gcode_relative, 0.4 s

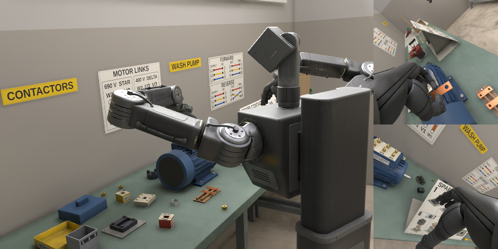R 382 -266 302, 0 0 -100, 100 0 0, 81, tips 13 -10 103, 18 89 104, 3 90 105, -11 90 102, -24 88 86. L 467 78 220, -1 0 -100, -38 92 1, 5, tips 15 -25 91, 15 -49 92, 5 -38 54, -8 -35 48, -18 -34 44. Base. Camera -687 822 599, 82 -52 -23, -55 -84 -7

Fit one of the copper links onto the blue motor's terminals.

T1 G91 G1 X0.1 Y-0.5 Z-0.1
T2 G91 G1 X67.4 Y-22.8 Z-10.3 A0.0 B0.0 C0.0 S0.0
